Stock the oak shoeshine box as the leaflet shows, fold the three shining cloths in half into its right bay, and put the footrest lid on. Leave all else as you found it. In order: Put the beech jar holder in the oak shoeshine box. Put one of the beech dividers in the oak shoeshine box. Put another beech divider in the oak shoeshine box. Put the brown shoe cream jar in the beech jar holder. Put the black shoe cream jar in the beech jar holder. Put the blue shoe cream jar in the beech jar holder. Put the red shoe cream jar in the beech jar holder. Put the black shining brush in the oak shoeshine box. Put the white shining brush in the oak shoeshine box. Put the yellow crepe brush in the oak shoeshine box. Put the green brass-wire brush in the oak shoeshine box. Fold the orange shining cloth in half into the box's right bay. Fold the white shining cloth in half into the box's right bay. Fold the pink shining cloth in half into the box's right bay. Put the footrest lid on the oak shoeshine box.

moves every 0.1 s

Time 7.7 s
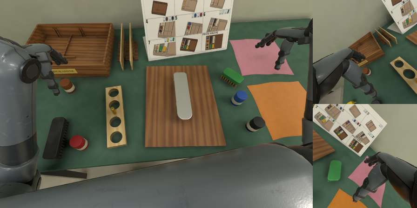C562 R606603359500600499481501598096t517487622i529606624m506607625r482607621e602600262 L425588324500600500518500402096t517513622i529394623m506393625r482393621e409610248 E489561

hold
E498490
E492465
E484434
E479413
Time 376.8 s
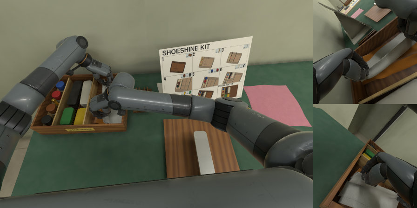C559 R438647325490599499401490492000t517544621i524555625m506553623r486542556e552597301 L434648372489599500401489493000t518457622i524444624m506447624r486457557e405583287 E494558

R497501500 L498501500
R495502499500500501500 L496502500500501501500
R494502499500501501500 L495502500
R493503500500501502500 L495503500500501502500
R492504500500501502500 L495503500
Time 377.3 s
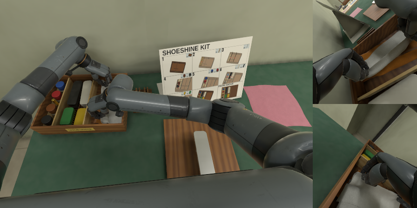C559 R435648325487599499401487493000t517544621i524555625m506553623r486542556e550597300 L432649372487599500401487494000t518457622i524444624m506447624r486457557e405583288 E494558

R492504499500501502500 L495503500499501502500
R493504499500501503500 L494504500499501503500
R494503499500501503500 L495504500500501503500
R494503500500501503500 L496503500500500503500
R495503500500500503500 L497502499500500503500
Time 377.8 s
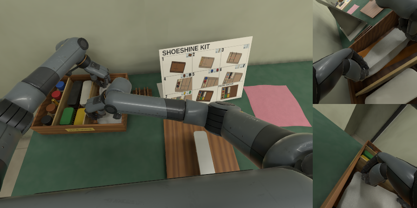C559 R431650325482598499402482495000t517544621i524555625m506553623r486542556e547599299 L429651372483598499402483496000t518457622i524444624m506447624r486457557e406583289 E494558

R497502499500500502500 L498501499
L499501500500501501500
R500500500
hold
R500500500
hold
Rt502511496i499491496m500494497r500500502 Lt501487495i499509497m500506497r500501502
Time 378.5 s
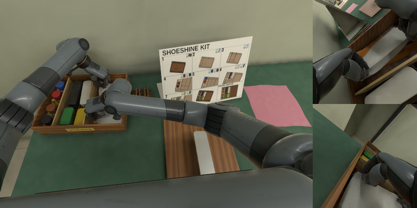C559 R430651324481598499402481495000t517544621i524555625m506553623r486542556e547599298 L429651372481598499402481497000t518457622i524444624m506447624r486457557e406582289 E494558

R501500500t501500500i500498498m500501499r500498506 L501500500t500499499i500502499m500500499r500502506
R502500500t500487502i501508500m500511501r500497507 L502500500t499512502i501493501m500490501r500501507
R503500500t500490503i500502500m500506501r500498507 L503499500t499508502i500498500m500495501r500500507
R503499500t500486502i501508500m500510501r500500505 L503499500t499513502i501493500m500491501r500501505
R502497500t500494501i500503500m500503501 L503498500t500505500i500498500m500498500r500501503
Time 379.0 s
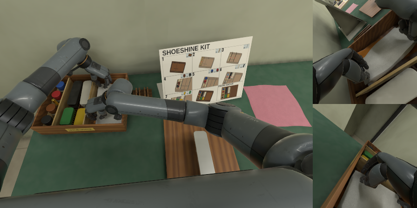C559 R431651324481598499402481495011t517533624i525561625m506561624r487540565e548599298 L430651372481598499402481497010t517466624i525440625m506439625r487459565e406583289 E494558

R502495500t500492500i501508500m500508500 L503495500t500508500i501493500m500493500
R502493500t500494500i501507500m500506500r500500501 L502493500t500507500i501493500m500493500e495495500
R503490500 L502490499e494495500
R503487500 L503487499
R504483500m500501500 L504483500
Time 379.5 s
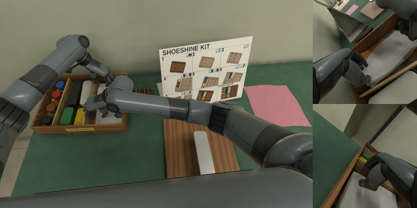C559 R432646325481598499402481495028t517524624i526570624m506569624r487540567e550599299 L431647372481598499402481497028t517475624i526431624m506431624r487460567e404581289 E494558

R504480499 L503480500
R503479500 L504479500
R503480500 L504481500
R502488500 L502488500
L500495500
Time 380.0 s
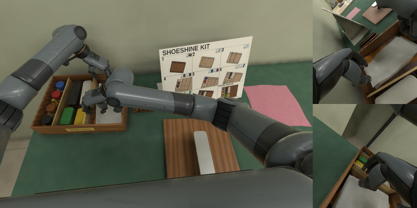C559 R434637325481598500402481495029t517524624i526570624m506570624r487540567e552597301 L433637372481598499402481496028t517476624i526431624m506431624r487460567e402578288 E494558

R500500500
hold
R500499499t500497500i500502500m500503500 L500499500t500502500i500498500m500498500
R500493500t500494500i501506500m500506500 L500494499500499499500t500507500i501494500m500493500
R500487500500499498500t500494500 L499487499500499498500t500506500m500494500
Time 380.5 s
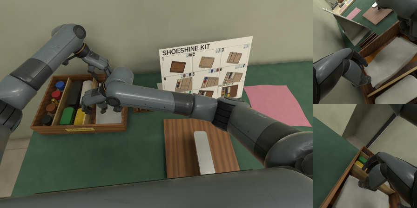C559 R434636324481598499402481495034t517522624i526572624m506572624r487540567e552596301 L433636372482598499402482496033t517478624i526428624m506428625r487460567e402578288 E494558

R500481499500498496500 L498481497500498496500
R500477499500497495500 L496479496501497495500
R501481499501495495500t500494500i500505500m500506500 L495483495501494495500t500506500i501494500m500495500
R502488498501491495500 L494489494501491495500m500495500
R504493498500489496500 L494493494501489496500
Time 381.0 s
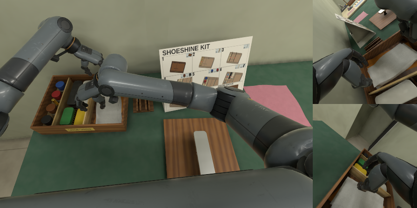C559 R435627324490599499401490486048t517514624i527579624m506580625r487540567e550590307 L431627370490600499401490487048t517486624i527421625m506421625r487460567e396578283 E494558

R505494499500488498500 L493495493500488497500m500498500
R506495498501487498500 L492496491500487498500
R508496497501487498500 L491496490501486498500
R509497496500487498500 L490496488501487498500
R509497496500487497500 L489497488501487498500e484498477
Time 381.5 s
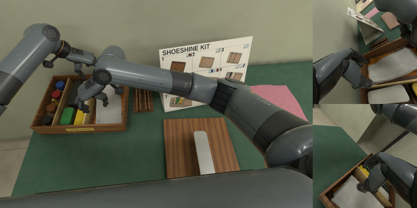C559 R439625323494600499407494463051t517513624i527580624m506581625r487540567e549585310 L426625365495600499407495463052t516487624i527419624m506419625r487460567e388579273 E494558

R510498496501487497500 L488498487501487498500
R511498495501487498500 L488498487500487497500
R512499495500488498500 L489499486500488497500
R511499495500489498500 L489499487501490498500
R509500496500492498500 L491499490501492499500
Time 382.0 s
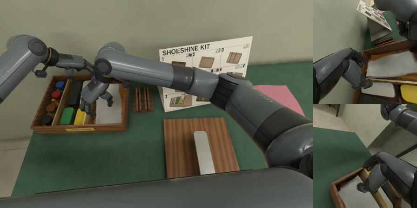C559 R445624320498600499418498443051t517513624i527580624m506581625r487540567e549583311 L420624358499600500418499443052t516487624i527419624m506419625r487460567e381578260 E494558

R506500497500494499500 L493499493500494499500
R503500498 L497500496
L499500499500499500500
hold
hold
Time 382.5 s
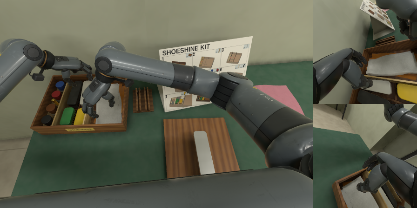C559 R447624319499600499421499439051t517513624i527580624m506581625r487540567e549582311 L418624356500600500421500438052t516487624i527419624m506419625r487460567e379578256 E494558

hold
B496500500
B488500500
B479500500
B470500500
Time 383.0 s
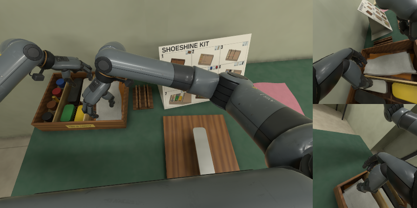C559 R447624319499600499421499439051t517513624i527580624m506581625r487540567e549582312 L418625356500600499421500438052t516487624i527419624m506419625r487460567e380578257 E494558

B462500500
B454500500
B448500500
B443500500
B438500500
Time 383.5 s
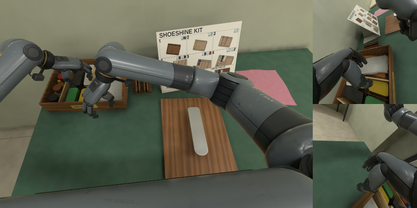C559 R447624319499600499421499439051t517513624i527580624m506581625r487540567e549582314 L418624356500600500421500438052t516487624i527419624m506419625r487460567e379578259 E494558

B433500500
B431500500
B429500499
B429500499
B429500500
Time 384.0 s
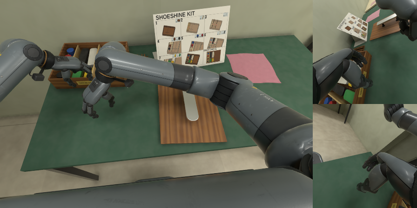C559 R447624319499600499421499439051t517513624i527580624m506581625r487540567e549582315 L418624356500600500421500438052t516487624i527419624m506419625r487460567e379578260 E494558

B432500500
B435500500
B439500500
B444500500
B449500500
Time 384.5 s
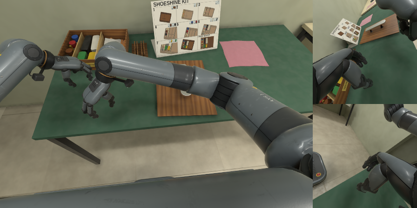C558 R447624320499600499421499439051t517513624i527580624m506581625r487540567e549582315 L418624357500600500421500438052t516487624i527419624m506419625r487460567e379578260 E494558

B456500500
L500501501 B464500500
B473500500
R500501503 B481500500
B490500500
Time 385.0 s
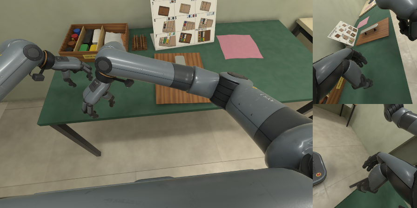C558 R447624320499600499421499439051t517513624i527580624m506581625r487540567e549582313 L418624357500600500421500438052t516487624i527419624m506419625r487460567e379578258 E494558

B497500498
B500500492
B501500483
B500500474
L502499500 B500500466
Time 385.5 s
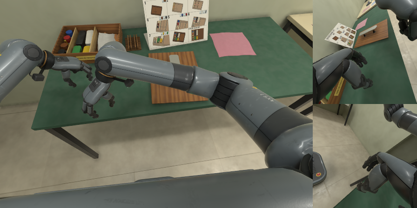C559 R447624320499600499421499439051t517513624i527580624m506581625r487540567e548582312 L418624356500600500421500438052t516487624i527419624m506419625r487460567e379578255 E494558

B500500458
R502500500 L502500501 B500500451
B500500444
B500500438
B500500433
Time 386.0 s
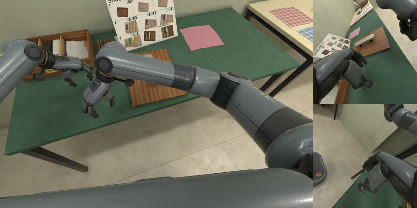C559 R447624320499600499421499439051t517513624i527580624m506581625r487540567e547582312 L419624357500600500421500438052t516487624i527419624m506419625r487460567e379578254 E494558

B500500428
L501499499 B500500424
B500500420
L501500500 B500500418
R501499500 B500500416
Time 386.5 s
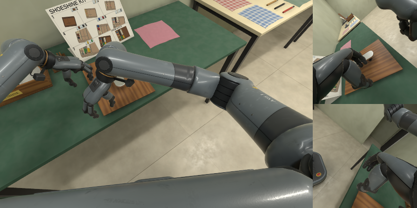C559 R447624320499600499421499439051t517513624i527580624m506581625r487540567e547582313 L419624357500600500421500438052t516487624i527419624m506419625r487460567e379578253 E494558

B500500415
B500500415
B500500417
B500500419
B500500422
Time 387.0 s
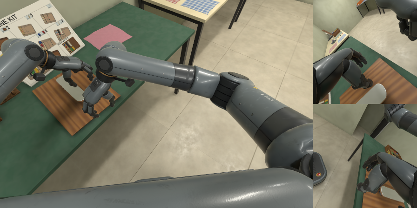C559 R447624320499600499421499439051t517513624i527580624m506581625r487540567e547582313 L419624357500600500421500438052t516487624i527419624m506419625r487460567e379578253 E494558

B500500425
B500500430
B500500436
B500500442
R499500499 L499499499 B500500449
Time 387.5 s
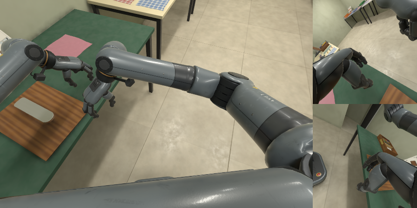C559 R447624320499600499421499439051t517513624i527580624m506581625r487540567e548582312 L419624357500600500421500438052t516487624i527419624m506419625r487460567e379578254 E494558

B500500456
L499500499 B500500464
B500500472
B500500481
R499500499 L499500499 B500500489
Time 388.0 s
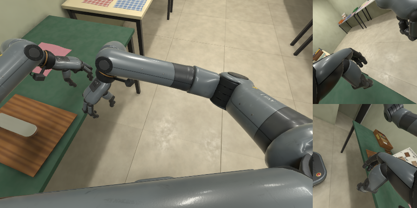C559 R447624320499600499421499439051t517513624i527580624m506581625r487540567e549582311 L419624356500600500421500438052t516487624i527419624m506419625r487460567e379578256 E494558

R498500499 L498500499
B504500502
B511500506
B518500509
B524500512
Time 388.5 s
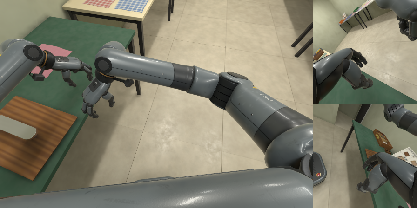C558 R446624320499600499421499439051t517513624i527580624m506581625r487540567e549582311 L418624357500600500421500438052t516487624i527419624m506419625r487460567e380578256 E494558

B530501514
B536501517
B541501519
B546501520
B551501522
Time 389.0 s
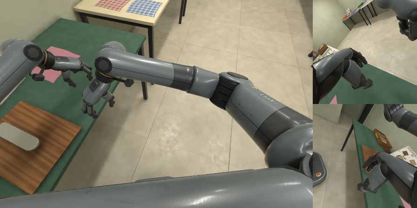C558 R447624320499600499421499439051t517513624i527580624m506581625r487540567e550582309 L418624357500600500421500438052t516487624i527419624m506419625r487460567e380578255 E494558

B555501524
B560502527
L499500500 B563502529
B565502529
B568502529
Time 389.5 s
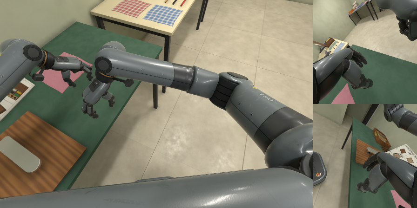C559 R447624320499600499421499439051t517513624i527580624m506581625r487540567e551582307 L418624356500600500421500438052t516487624i527419624m506419625r487460567e380578254 E494558

R500500500 B570502531
B571502531
B571502531
B571502532
B571502532
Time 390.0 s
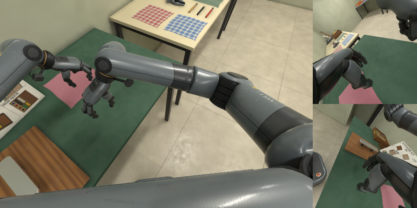C559 R446624319499600499421499439051t517513624i527580624m506581625r487540567e550582307 L418624356500600500421500438052t516487624i527419624m506419625r487460567e380578254 E494558

B570502531
B568502530
B565502529
B563502528
B559502526
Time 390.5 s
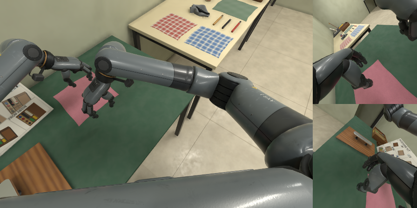C559 R447624319499600499421499439051t517513624i527580624m506581625r487540567e550582307 L418624356500600500421500438052t516487624i527419624m506419625r487460567e380578254 E494558

B555502524
B550502522
B546501519
B541501516
R501499499 L501499499 B535501514
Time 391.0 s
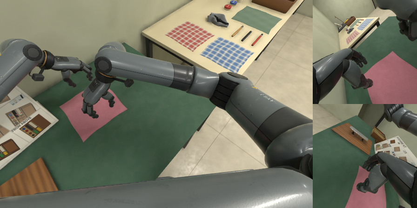C559 R447624319499600499421499439051t517513624i527580624m506581625r487540567e550582309 L418624356500600500421500438052t516487624i527419624m506419625r487460567e380578255 E494558

B529501513
B523501509
B517501507
B510501504
B504500502
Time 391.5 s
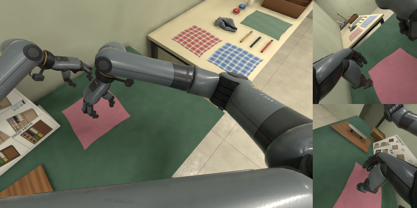C559 R447624319499600499421499439051t517513624i527580624m506581625r487540567e549582311 L418624356500600500421500438052t516487624i527419624m506419625r487460567e380578256 E494558

hold
hold
hold
hold
hold
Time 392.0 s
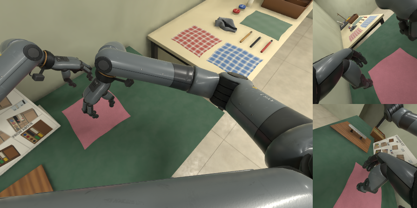C559 R447624319499600499421499439051t517513624i527580624m506581625r487540567e549582311 L418624356500600500421500438052t516487624i527419624m506419625r487460567e380578256 E494558

hold
hold
hold
hold
R498504500 L498504501
